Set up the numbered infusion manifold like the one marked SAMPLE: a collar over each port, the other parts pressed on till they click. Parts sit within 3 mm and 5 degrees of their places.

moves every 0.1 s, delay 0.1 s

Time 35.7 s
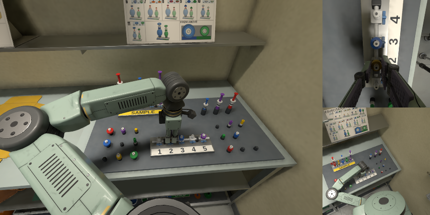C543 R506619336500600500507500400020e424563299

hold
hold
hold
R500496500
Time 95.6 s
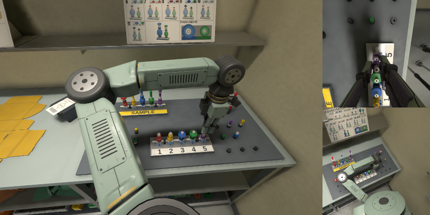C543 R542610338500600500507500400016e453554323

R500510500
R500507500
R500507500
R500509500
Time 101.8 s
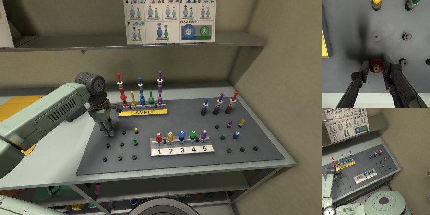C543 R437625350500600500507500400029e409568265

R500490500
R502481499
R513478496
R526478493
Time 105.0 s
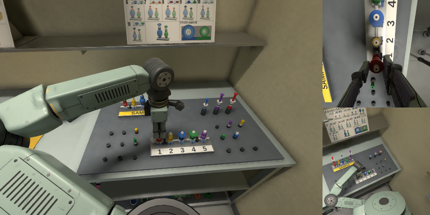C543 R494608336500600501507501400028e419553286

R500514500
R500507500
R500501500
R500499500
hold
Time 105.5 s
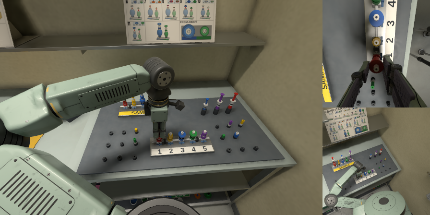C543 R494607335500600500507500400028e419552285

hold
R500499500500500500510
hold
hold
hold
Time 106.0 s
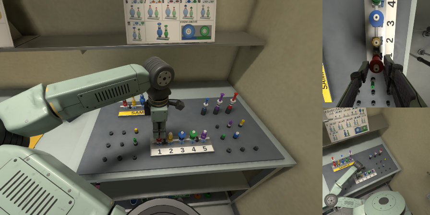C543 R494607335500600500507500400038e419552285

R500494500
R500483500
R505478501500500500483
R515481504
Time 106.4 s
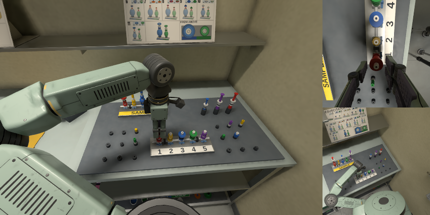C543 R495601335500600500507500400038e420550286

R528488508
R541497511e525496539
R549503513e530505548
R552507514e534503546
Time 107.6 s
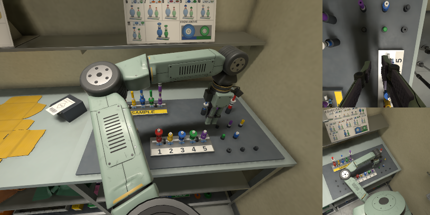C543 R553605350499600499507499400022e469551330

R550509514
R551509514
R550509514
R550509514
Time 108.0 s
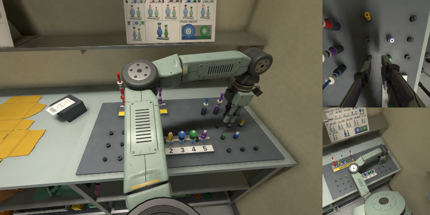C543 R576609356499600499507499400022e491554335

R544510513
R537511511
R526510508
R515509505
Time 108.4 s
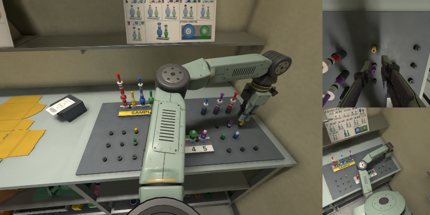C543 R594613361499600499507499400022e509557336

R506507504
R502505502
hold
hold
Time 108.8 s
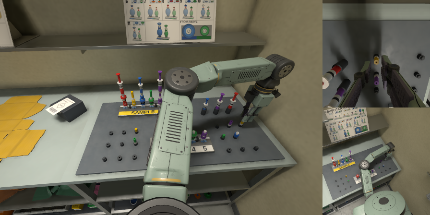C543 R597616362500600500507500400022e510559336

hold
R500510501
R500520501500500500496
R500520501
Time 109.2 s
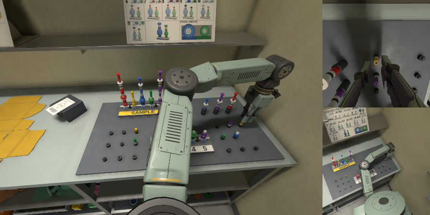C543 R596619362500600500507500400022e510561336

R500512500
R499506500
hold
hold
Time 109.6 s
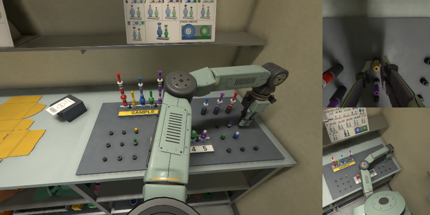C543 R596624362500600500507500400018e510562337

R500499500500500500482
hold
hold
hold
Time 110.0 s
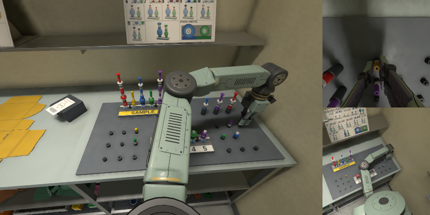C543 R596623362500600500507500400011e510562337

hold
hold
hold
hold
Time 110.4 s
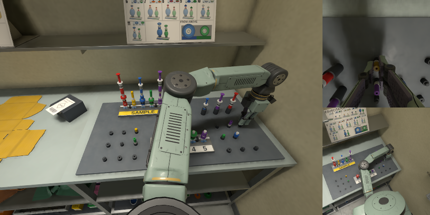C543 R596623362500600500507500400010e510562337

R500499500
R500491500
R499480499
R493471498
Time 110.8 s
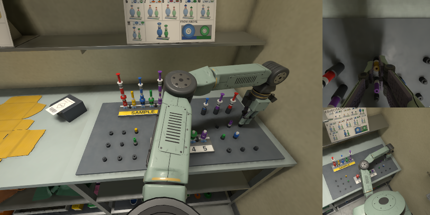C543 R596619362500600500507500400009e510560336

R483467495
R469472491
R457478488
R451485486
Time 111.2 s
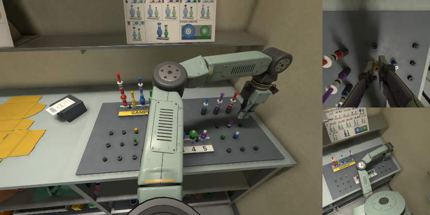C543 R584607358500600501507501400009e497553335

R449490485
R448493484
R449493485
R449493485
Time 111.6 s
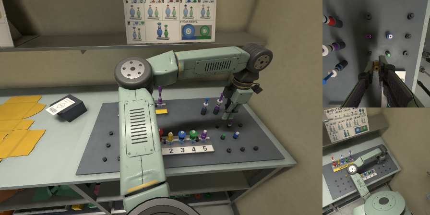C543 R562603352500600501507501400009e474549331

R449493485
R448493485
R448493485
R449493485
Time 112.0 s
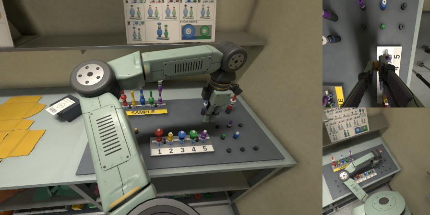C543 R539600346501600501507501400009e453548321

R448493484
R448493485
R450495486
R457497487
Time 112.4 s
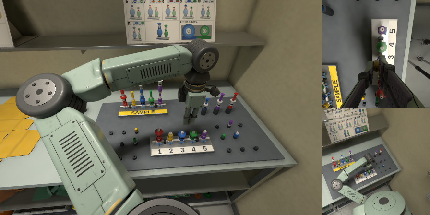C543 R517597339500600501507500400009e434551307

R465500489
R478503494
R487505497
R495505499
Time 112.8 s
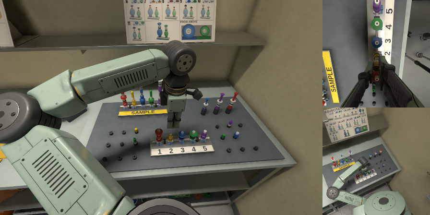C543 R506598336500600500507500400009e426554299

R498504500
R500502500
hold
hold
hold
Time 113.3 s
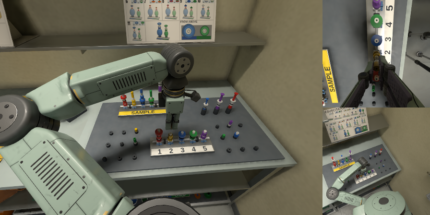C543 R506599336500600500507500400009e426554298

R500506500
R500511499
R500511499
R500508500
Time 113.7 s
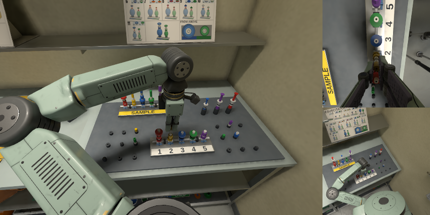C543 R506602336500600500507500400009e425556298

R500506501
R500507500
R500509500
R500512500
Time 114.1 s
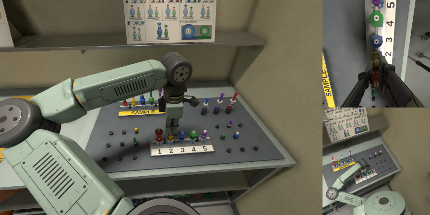C543 R506605336500600500507500400009e425557299

R500515500
R499516500
R499514500
R499513500
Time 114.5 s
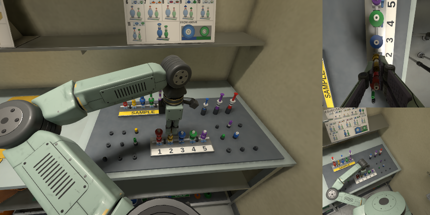C543 R506606336501600501507501400009e425558299

R499507500
R499500500
R499499500
hold
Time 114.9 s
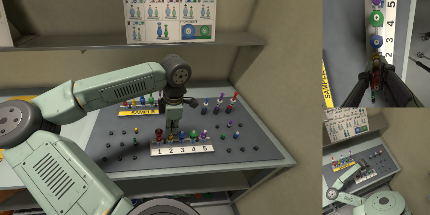C543 R506606336500600500507500400009e425558298

hold
R500499500500500501511
hold
hold
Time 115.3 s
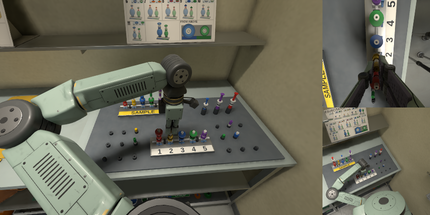C543 R506606336500600500507500400018e425558299

hold
hold
R500492500
R500481500500500500509
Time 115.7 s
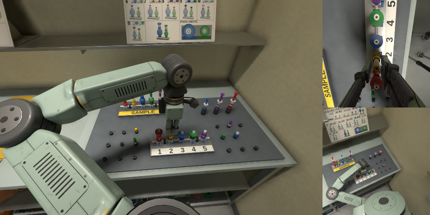C543 R506603336500600500507500400020e425557299

R507478501
R517482502
R531491504
R543500505
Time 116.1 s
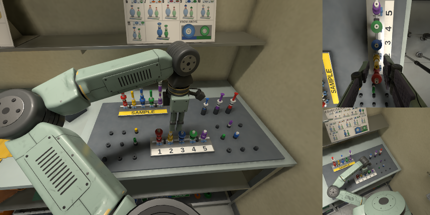C543 R513597337500600500507500400029e431551304

R550506506
R551509506
R550510506
R550510506
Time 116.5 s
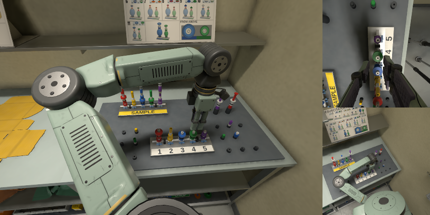C543 R535600339499600499507500400029e448547318

R551510506
R552511507501500499500e545509528
R552511507e546521529
R551511506e546519524
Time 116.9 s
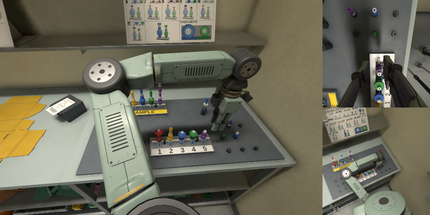C543 R560605342499600500507500400029e469551330

R549512506
R548514506
R540517505
R531519504
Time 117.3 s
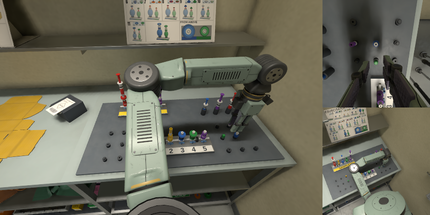C543 R577611344499600500507500400029e488555335

R519517503
R509514501
R502509501
R500505501
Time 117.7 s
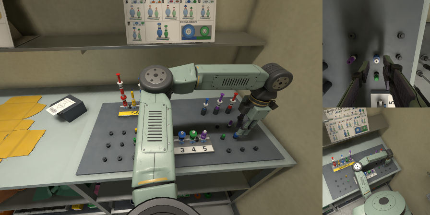C543 R583617345499600500507500400029e493558337

hold
hold
R500511499
R500522499500500500495
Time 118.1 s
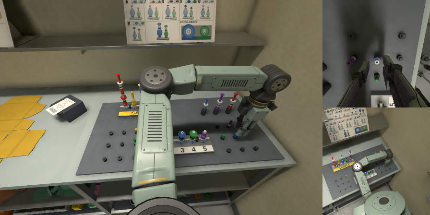C543 R583619345500600500507500400029e493559337

R500522500
R500514500
R500506500
hold
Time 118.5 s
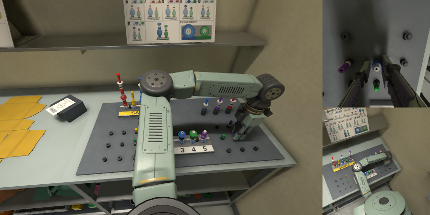C543 R583626345500600500507500400024e493562338

hold
R500500500500500500484
hold
hold
hold
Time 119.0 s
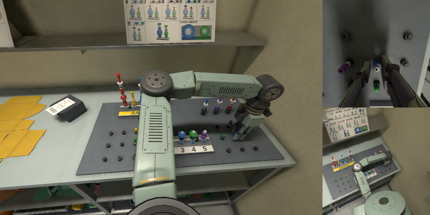C543 R583626345500600500507500400017e493562338

hold
hold
hold
hold
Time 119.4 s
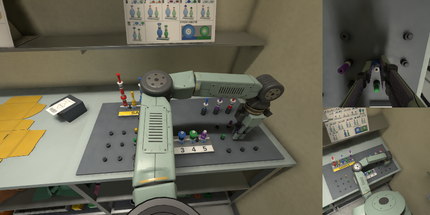C543 R583626345500600500507500400016e493562338

R500498500
R500490500
R499480500
R493471499
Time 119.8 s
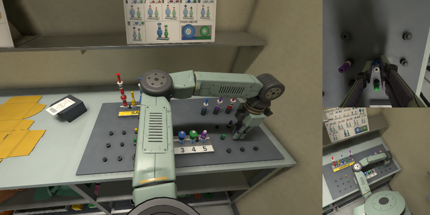C543 R582621345500600500507500400016e493560337

R485467498
R472470496
R460475495
R454482494
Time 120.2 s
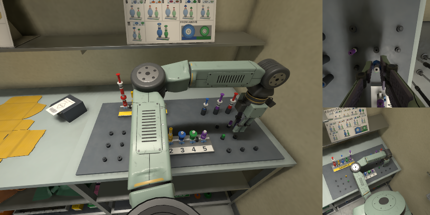C543 R571608343500600501507501400016e481553334

R451486494
R451489494
R451490494
R450489493
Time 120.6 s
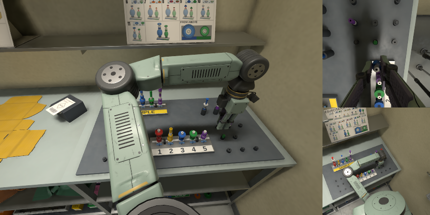C543 R550603341500600501507501400016e461551327

R450489493
R451490494
R453491495
R460494495
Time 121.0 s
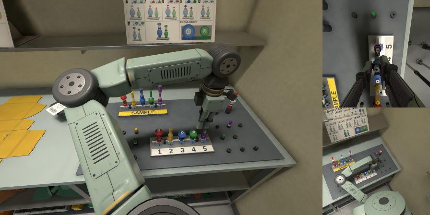C543 R529598338500600501507501400016e442553315

R468498496
R478502497
R488504498e491509495
R496504500e497507500
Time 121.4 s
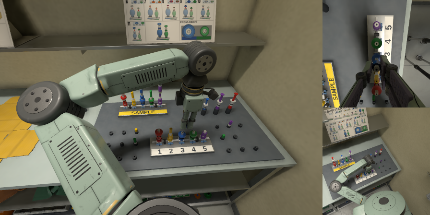C543 R519598337500600500507500400016e434556309

R499503501e499503500
R500502500
hold
hold
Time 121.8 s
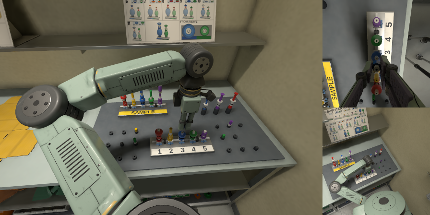C543 R518599337500600500507500400016e434556309

hold
R500508500
R500515500
R500515500
R500511500
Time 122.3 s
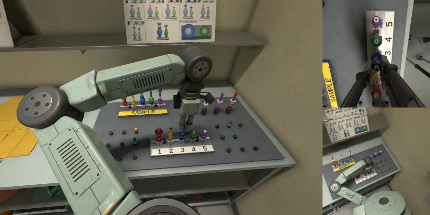C543 R518604337500600500507500400016e434558310

R500508500
R500507500
R500509500
R500512500
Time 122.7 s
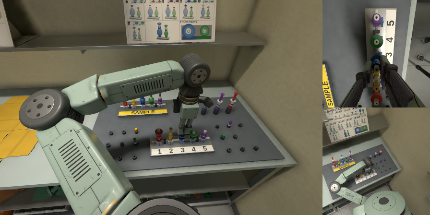C543 R518606337500600500507501400016e433560310

R500514500
R500515500
R500514500
R500513500499500500500
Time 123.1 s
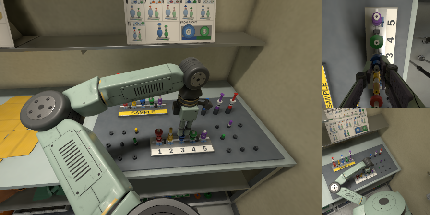C543 R518608337500600501507501400016e433561311

R500507500
R500501500
R500499500
hold
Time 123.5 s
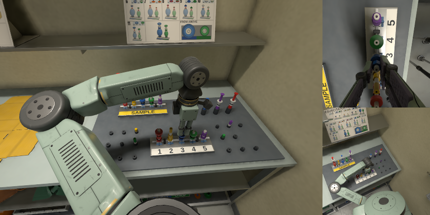C543 R518608337500600500507500400016e433560310

hold
R500499500500500500511
hold
hold
hold
